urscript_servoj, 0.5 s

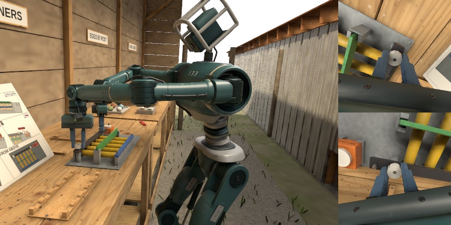R joints 94 49 -104 100 -89 79 -131, 468 -233 78, 0 0 -100, -4 100 0, 25. L joints 88 3 -97 53 -87 83 131, 569 10 79, 0 0 -100, 99 -14 0, 25. Torso joints 416. Base. Camera 529 1003 421, -31 -93 -20, -95 30 6
servoj([1.6432, 0.8554, -1.8092, 1.7521, -1.5541, 1.3806, -2.2910]) # right
rq_move(196) # right
servoj([1.5402, 0.0526, -1.6880, 0.9217, -1.5228, 1.4551, 2.2946]) # left
rq_move(196) # left
set_torso([0.416])
set_base([0.000, 0.000, 0.0000])

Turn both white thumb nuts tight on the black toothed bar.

servoj([1.6420, 0.8566, -1.8111, 1.7548, -1.5592, 1.3764, -1.0987]) # right
rq_move(206) # right
servoj([1.5323, 0.0542, -1.6756, 0.9232, -1.5399, 1.4568, 1.1004]) # left
rq_move(206) # left
set_torso([0.417])
